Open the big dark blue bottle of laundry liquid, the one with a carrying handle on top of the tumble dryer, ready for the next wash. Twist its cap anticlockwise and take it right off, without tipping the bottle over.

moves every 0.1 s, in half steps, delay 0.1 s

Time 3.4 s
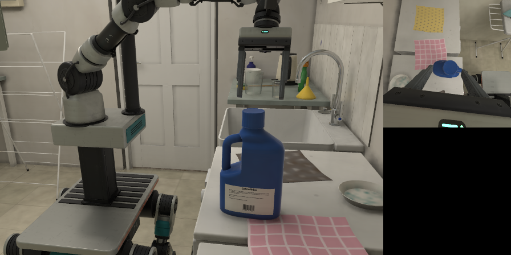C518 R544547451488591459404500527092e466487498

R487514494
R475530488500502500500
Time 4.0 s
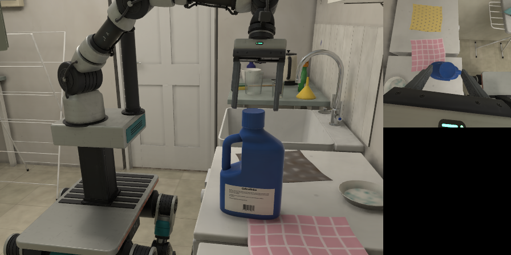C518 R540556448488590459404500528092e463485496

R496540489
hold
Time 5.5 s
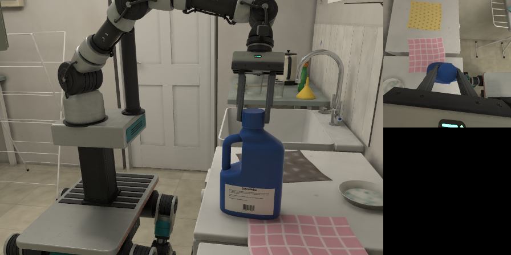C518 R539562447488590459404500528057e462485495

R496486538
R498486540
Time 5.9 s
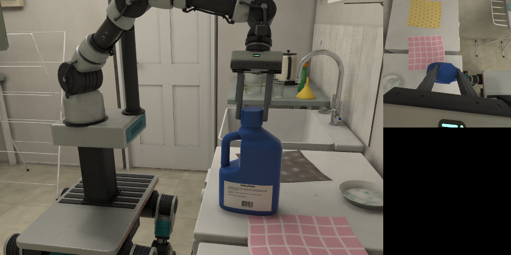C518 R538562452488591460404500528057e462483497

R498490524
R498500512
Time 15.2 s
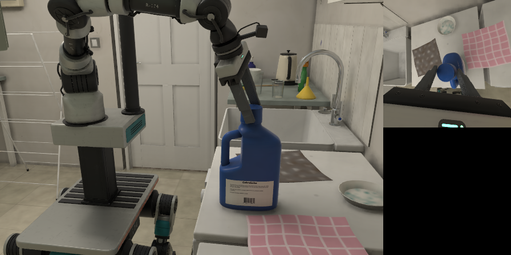C518 R541559457537590524471535411064e430490462

R495508503498466502500
R495508503498482502500
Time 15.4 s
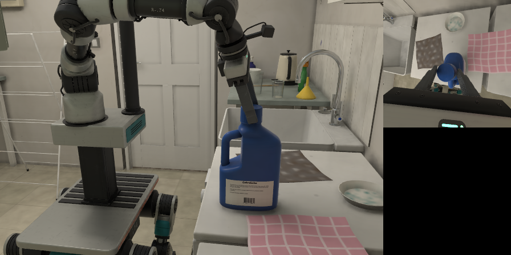C518 R541559457532590529486535407064e434495460

hold
R496510501
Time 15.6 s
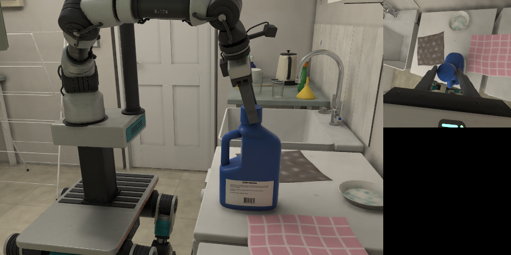C518 R541559458530590531492535407063e435496460

hold
R496510499500498502500
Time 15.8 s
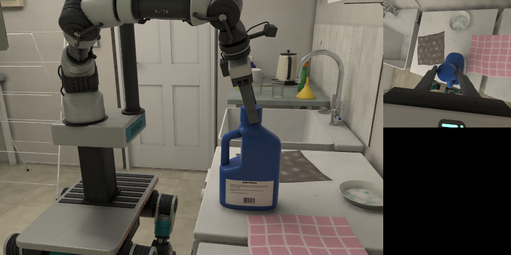C518 R541559458530590531493535406063e435496460

hold
hold
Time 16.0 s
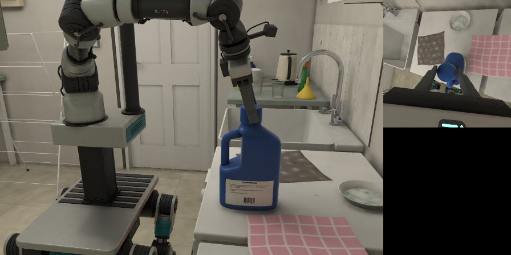C518 R541559458530590531493535406063e435496460

hold
R500500500500500500500
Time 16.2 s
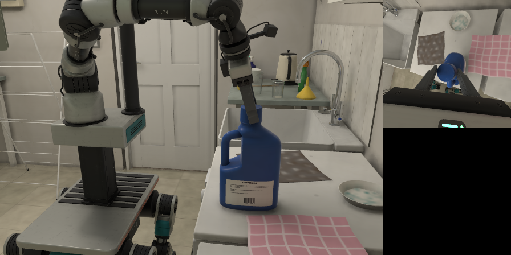C518 R541559458530590531493535406063e435496460

hold
hold
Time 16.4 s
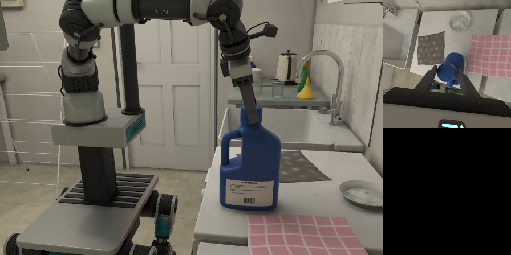C518 R541559457530590531493535406063e435496460

hold
hold
hold
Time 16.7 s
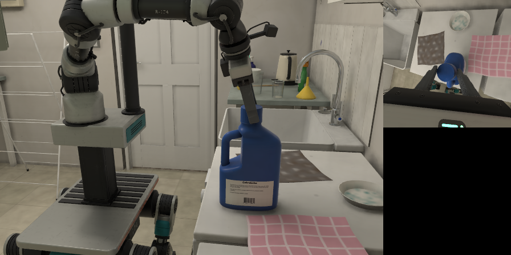C518 R541559458530590531493535406063e435496460

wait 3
R500500500500500500519
hold
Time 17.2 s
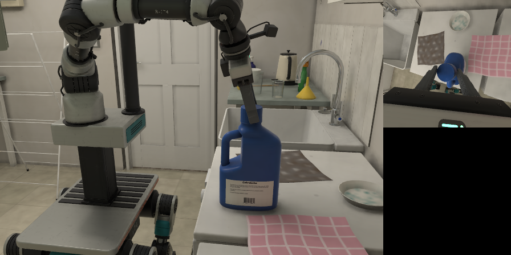C518 R541559458530590531493534406063e435496460

hold
hold
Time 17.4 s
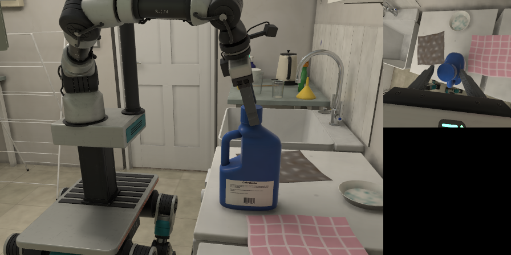C518 R541559458530590531493534406082e435496460

R498500500500502500500
R496500499498508500500
R496500499494520497500
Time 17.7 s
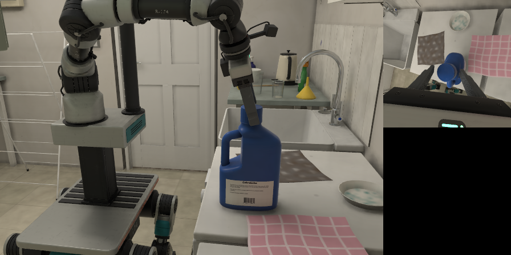C518 R541559458530590531493534406082e435496460

R498502500489538494500
R500502498485552492500
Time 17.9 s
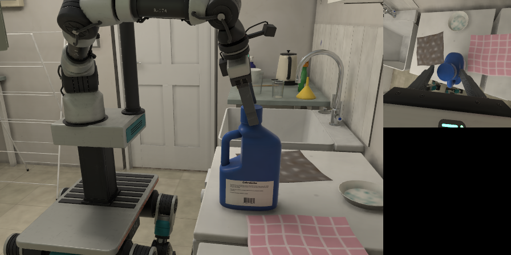C518 R541559457531591529489533406082e434494460

R501502496483560491500
R499504494483564493500
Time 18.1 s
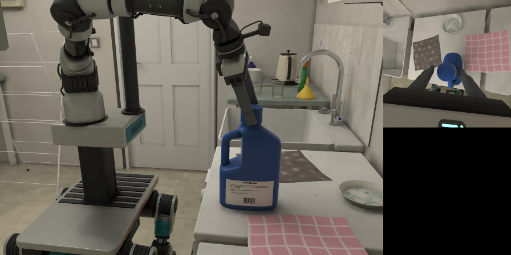C518 R541559457536591521477530407082e429489463

R499504494484568498500
R499504496484570500500
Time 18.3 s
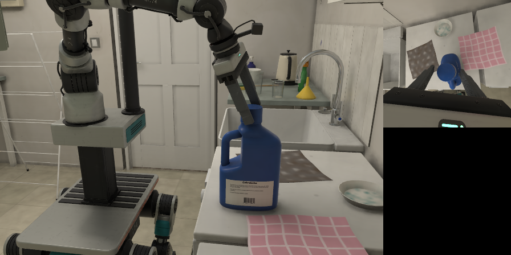C518 R541560457541591509462526412082e427482468

R499502496484570502500e528440595
R497502495485572504500
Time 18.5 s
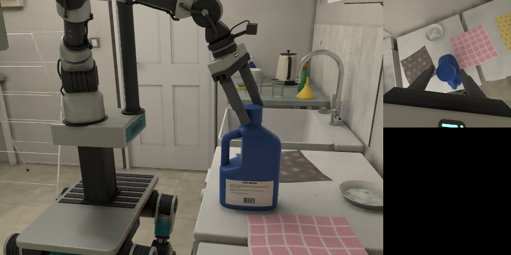C518 R541560457541591494441522422082e428473480

R497500495485572506500
R497500495487574508500
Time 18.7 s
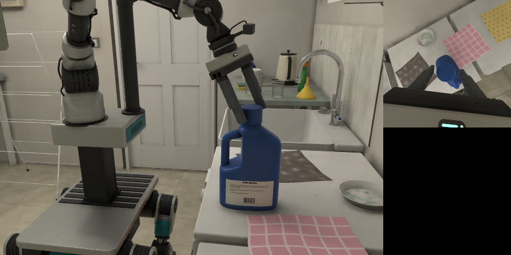C518 R540561456539591485430519431082e430471483

R497500495488574510500
R495502495490574511500
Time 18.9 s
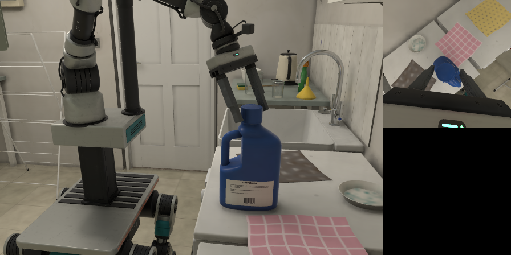C518 R540561456531591472414514451082e437469492

R494502497490574513500
R494504499492574513500
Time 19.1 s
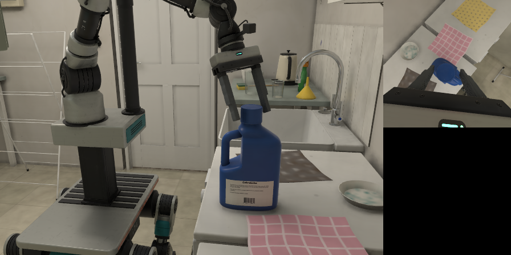C518 R540561455524591466407511465082e440470494

R494502499494576513500
R494504499496568512500
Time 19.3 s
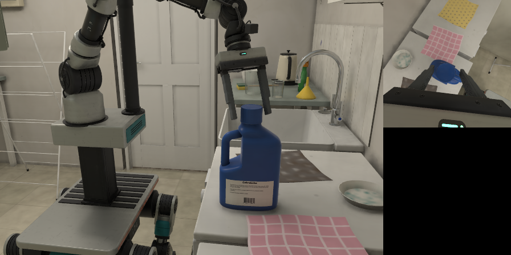C518 R539561455509591459401506490082e450474497

R496502501499558510500
R498502502499540508500
